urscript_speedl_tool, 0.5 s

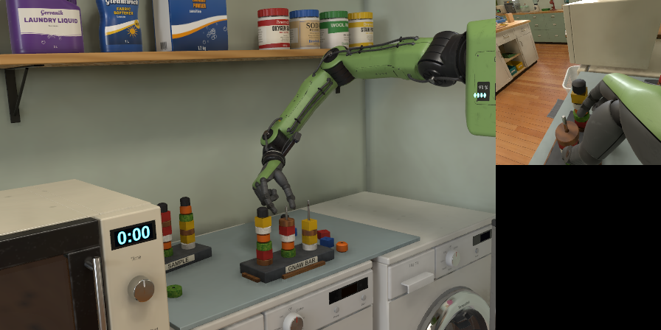R 72 343 1369, 39 80 -47, -76 -1 -65, 31, tips 15 15 124, 15 79 126, 6 43 70, -10 42 61. Base. Camera 508, -1 17 99, 100 5 0

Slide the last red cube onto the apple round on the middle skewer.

speedl(in_tool([-0.113, -0.171, 0.017, -0.01, -0.01, 0.00]), a=5)
rq_move(171)
set_thumb([0.000, 0.000, 0.000])
set_index([0.000, 0.000, 0.000])
set_middle([0.000, -0.001, 0.004])
set_ring([0.000, -0.003, 0.005])
set_base([0.000, 0.000, 0.000])
